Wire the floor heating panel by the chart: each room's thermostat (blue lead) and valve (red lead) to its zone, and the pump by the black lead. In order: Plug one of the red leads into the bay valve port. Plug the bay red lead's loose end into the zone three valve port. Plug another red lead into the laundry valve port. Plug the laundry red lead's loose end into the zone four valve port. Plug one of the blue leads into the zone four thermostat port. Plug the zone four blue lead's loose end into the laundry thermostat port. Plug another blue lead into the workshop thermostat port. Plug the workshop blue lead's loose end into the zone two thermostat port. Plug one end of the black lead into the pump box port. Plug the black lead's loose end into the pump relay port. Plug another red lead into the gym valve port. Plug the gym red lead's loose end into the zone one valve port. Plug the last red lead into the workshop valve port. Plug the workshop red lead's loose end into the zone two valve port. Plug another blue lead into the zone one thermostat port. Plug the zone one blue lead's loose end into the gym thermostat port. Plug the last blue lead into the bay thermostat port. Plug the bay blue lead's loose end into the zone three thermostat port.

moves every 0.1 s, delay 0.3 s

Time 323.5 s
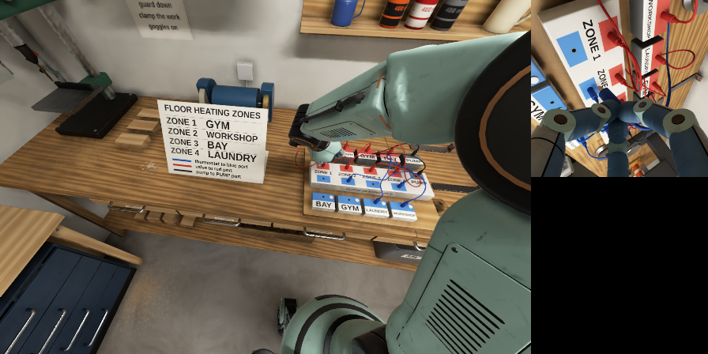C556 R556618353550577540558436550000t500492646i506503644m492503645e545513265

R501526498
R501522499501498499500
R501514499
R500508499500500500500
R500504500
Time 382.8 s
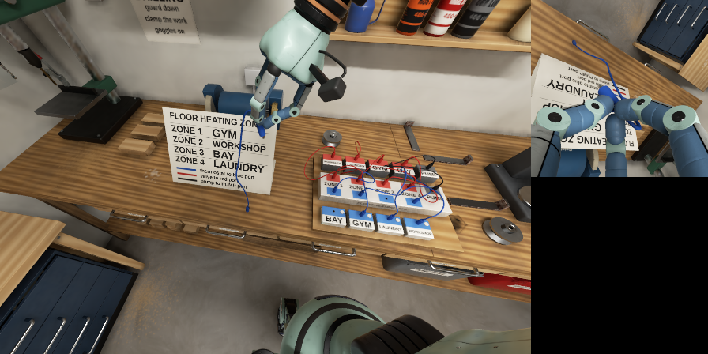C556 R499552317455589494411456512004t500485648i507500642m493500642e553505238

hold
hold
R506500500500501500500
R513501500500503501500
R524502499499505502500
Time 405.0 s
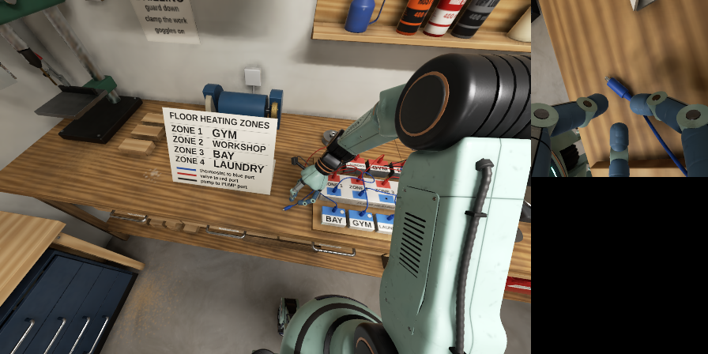C556 R529655332453585477576553537024t500480646i517510646m483510646e557533293

R499512499
R500507500
R500504500
Ri501502501
R499503499m500503501
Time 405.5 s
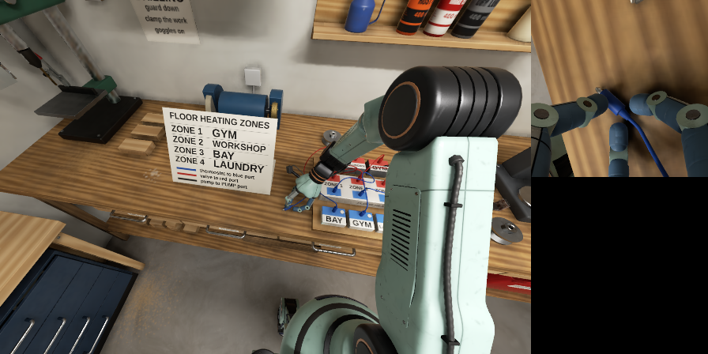C556 R526664331453585477576553538023t500480646i517509646m483508646e556538298

Ri501504502m500504502
Rm499505502
Ri491497501m509497501
Ri483493491m517493491
Rm516494491
Ri489496491m512496491
Rt500501500i492499495m508499495
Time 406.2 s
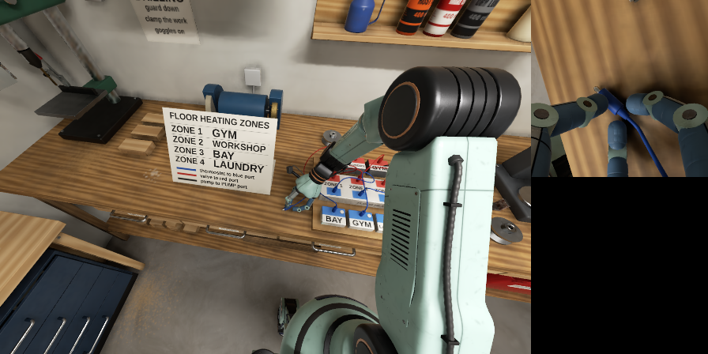C555 R526664331453585477576553538017t500480646i513505646m487505646e556538298

Rm508500496
Ri492500496
Rm507500497
Ri492500497
hold
hold
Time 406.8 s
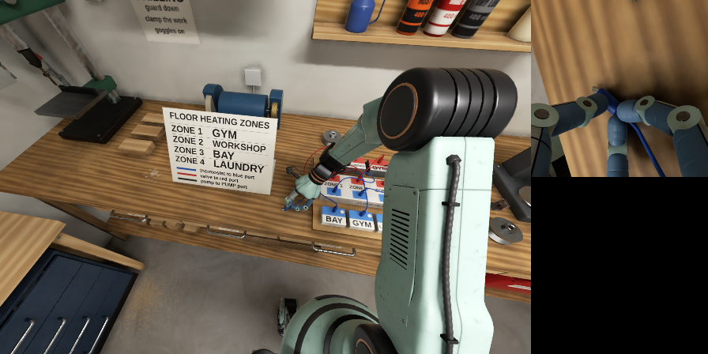C556 R526665330453585477576553538008t500480647i508502641m493502641e556538299

R500494500
R500488500
R500481500
R500478500
R500485500
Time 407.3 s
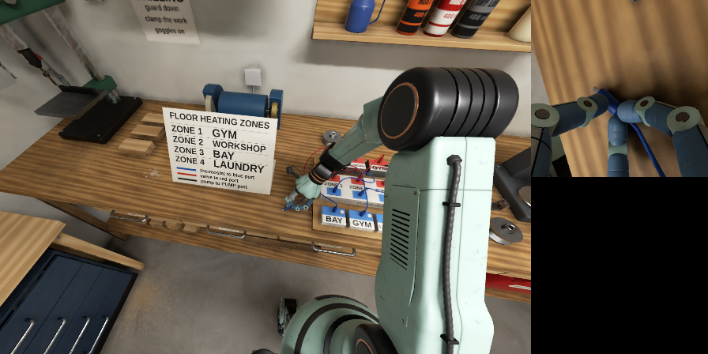C556 R526664330452585477576553537008t500480646i507503642m493502642e556538298

hold
hold
hold
hold
Rt500491500
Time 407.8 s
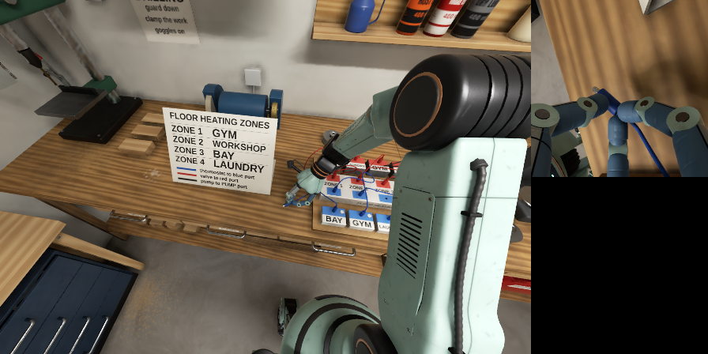C556 R526656330453585477576553538008t500480646i507503642m493503642e556533294

hold
Rt500493500
hold
hold
hold
hold
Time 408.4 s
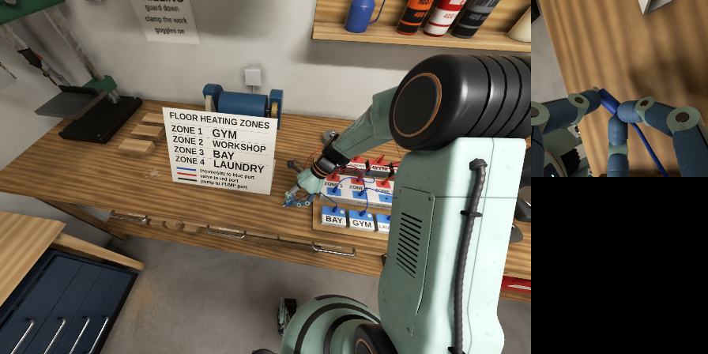C556 R526656330453585477576553538013t500472646i507503642m493503642e556533294

hold
hold
Rt500507500
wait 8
Rt500508500i485492488m515493488
hold
Rt500508500i485494489m515494489
Rt500510499
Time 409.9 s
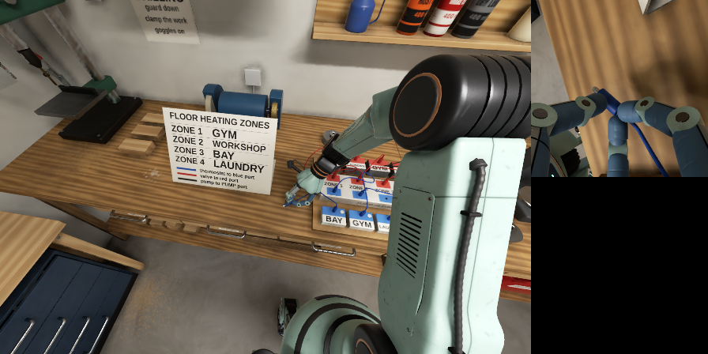C556 R526656330453585477576553538008t500479646i507503642m493502642e556533294

Rt500514497
Rt500516495
Rt500516492
hold
hold
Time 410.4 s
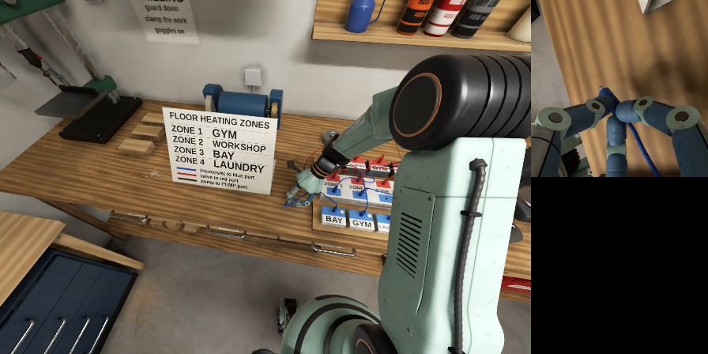C556 R526656330453585477576553538003t500487648i507502641m492501641e556533294

hold
hold
hold
hold
hold
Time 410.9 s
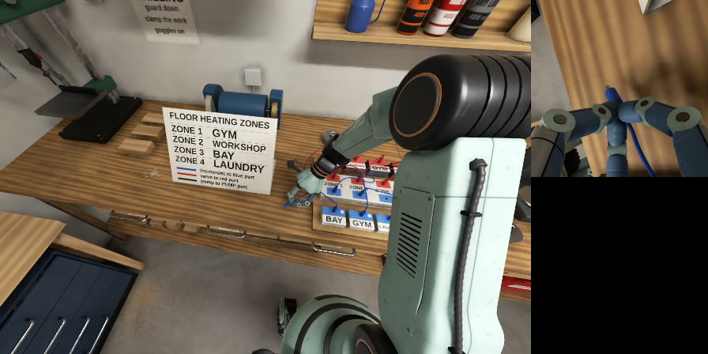C556 R526656330453585477576553538000t500493645i507503642m492502642e556533294

hold
hold
R500496500500499500500
R501491501500497500500t500490502
R504482502501493498500t500484503
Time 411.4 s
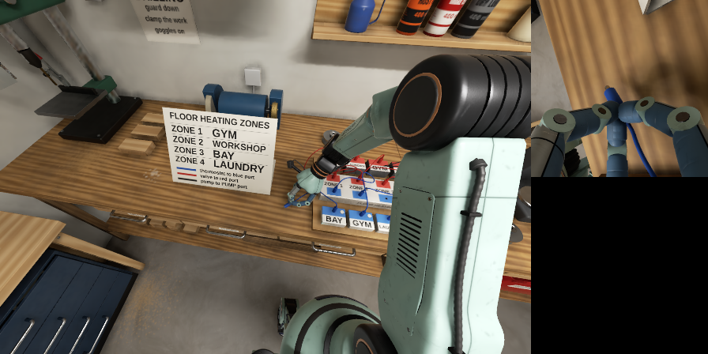C556 R526656330453585477576553538000t500493645i507503641m492502642e556533294

R507474503502488496500t500483503
R510464504503481494500t500484502i485497490m516497490
R512456506503475492500t500495501m515499491
R515452506505471491500t500508499i486498491
R518453506507470491500
